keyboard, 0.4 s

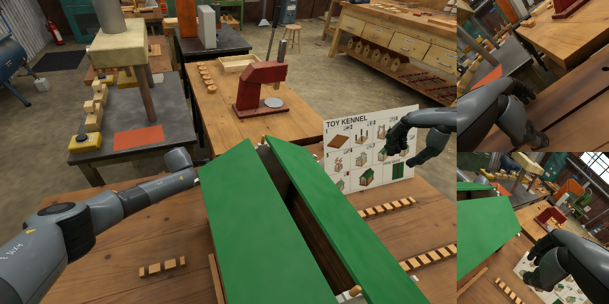R 375 326 342, -1 100 0, -43 0 90, 22, tips 16 27 124, 25 66 124, 6 66 125, -14 66 121. L -160 679 595, 5 100 1, 27 0 -96, 72, tips 17 -3 124, 28 -91 125, 6 -91 125, -17 -91 121. Base. Head 0 43. Camera 708, 0 68 73, 100 0 0

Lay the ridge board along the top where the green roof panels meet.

R> x1 L> d1 f13
